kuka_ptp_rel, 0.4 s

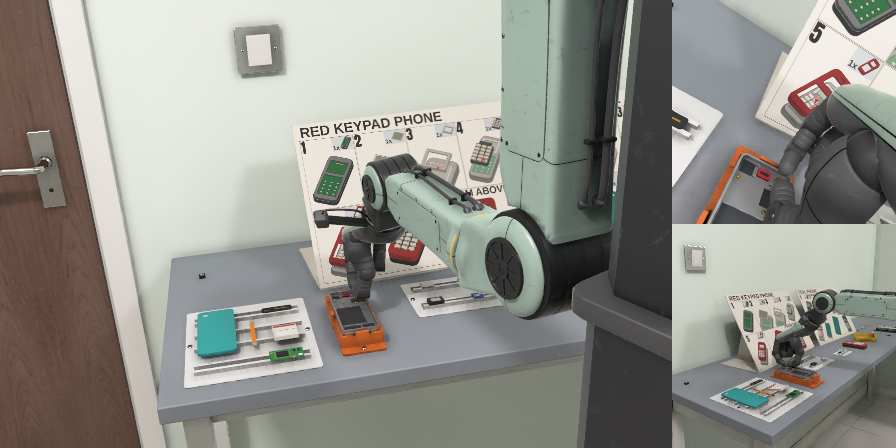R joints 12 -8 101 -4 -55 17, 523 -78 828, 4 9 -99, 91 -42 0, 0, tips 22 41 130, 25 67 131, 8 53 81, -13 50 71. Torso joints 772. Base. Camera -328 462 1350, 80 -48 -37, -53 -84 -6

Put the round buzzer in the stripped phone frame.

GRIP(6.0)
SET_thumb({thumb_x -0.1, thumb_y -2.5, thumb_z -0.1})
SET_index({index_x -0.9, index_y 6.5, index_z -0.3})
SET_middle({middle_x 0.0, middle_y -0.1, middle_z 5.9})
SET_ring({ring_x 0.0, ring_y -1.3, ring_z 6.0})
